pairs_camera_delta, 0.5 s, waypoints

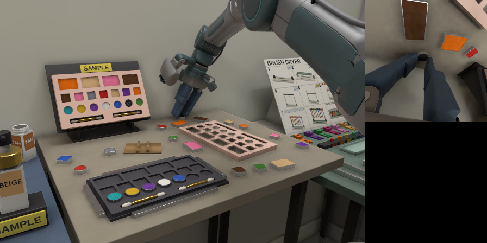R -18 -29 971, -40 86 30, -65 -3 -76, 22. Base. Camera 291, 2 -95 -31

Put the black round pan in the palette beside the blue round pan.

position x=+1 y=-11 z=-12 rotation rx=-0.1 ry=-1.4 rz=-0.5 grip=-5
